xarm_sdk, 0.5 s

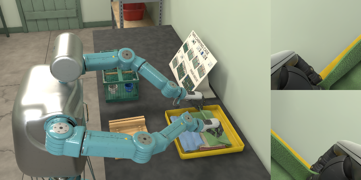R 782 -75 881, 47 2 -88, 88 4 47, 0, tips 16 39 125, 22 49 125, 3 48 126. L 770 125 880, 43 -1 -90, -90 2 -43, 0, tips 15 -37 125, 22 -49 125, 4 -51 126. Base. Camera 259 -943 1855, 11 79 -60, 99 -15 -1
right.set_servo_cartesian([782.2, -75.3, 880.9, 151.9, -0.1, 92.6])
right.set_gripper_position(0)
right.move_thumb(15.5, 39.1, 125.5)
right.move_index(21.8, 49.3, 125.4)
right.move_middle(2.8, 47.9, 125.7)
left.set_servo_cartesian([770.0, 124.7, 880.2, -154.6, 0.0, -91.1])
left.set_gripper_position(0)
left.move_thumb(14.5, -37.5, 125.2)
left.move_index(22.0, -49.0, 125.3)
left.move_middle(4.2, -50.7, 125.7)
base.move(0.0, 0.0, 0.0)

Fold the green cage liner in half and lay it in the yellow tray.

right.set_servo_cartesian([769.7, -75.1, 868.4, 154.0, 0.1, 92.7])
right.move_thumb(19.5, 77.4, 105.8)
right.move_index(17.7, 24.6, 112.2)
right.move_middle(5.6, 36.2, 119.1)
left.set_servo_cartesian([756.5, 124.2, 868.3, -155.7, 0.1, -91.2])
left.move_thumb(20.1, -75.2, 105.7)
left.move_index(17.4, -24.9, 112.5)
left.move_middle(5.1, -37.6, 118.2)
base.move(0.0, 0.1, 0.0)
